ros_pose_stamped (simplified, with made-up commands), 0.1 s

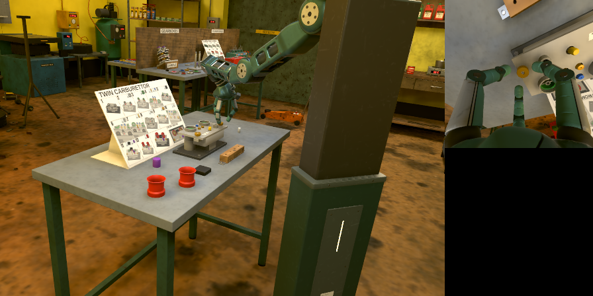R 587 84 125, 0 0 -100, 22 98 0, 47, tips 0 -25 153, 31 18 155, -30 18 154. Base. Camera -832 615 545, 88 -33 -35, -33 -94 7
pose: {position: {x: 0.5866, y: 0.0843, z: 0.1248}, orientation: {x: 0.109, y: 0.994, z: 0.002, w: 0.001}}
gripper: {position: 0.0472}
thumb: {thumb_x: 0.0000, thumb_y: -0.0251, thumb_z: 0.1530}
index: {index_x: 0.0307, index_y: 0.0177, index_z: 0.1547}
middle: {middle_x: -0.0304, middle_y: 0.0176, middle_z: 0.1544}
base: {forward: 0.0000, left: 0.0000, turn_left: 0.000}

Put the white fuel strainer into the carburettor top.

pose: {position: {x: 0.5845, y: 0.0913, z: 0.1387}, orientation: {x: 0.026, y: 1.000, z: -0.003, w: 0.001}}
gripper: {position: 0.0340}
thumb: {thumb_x: 0.0000, thumb_y: -0.0245, thumb_z: 0.1519}
index: {index_x: 0.0217, index_y: 0.0127, index_z: 0.1527}
middle: {middle_x: -0.0222, middle_y: 0.0128, middle_z: 0.1523}
base: {forward: -0.0002, left: 0.0000, turn_left: 0.002}
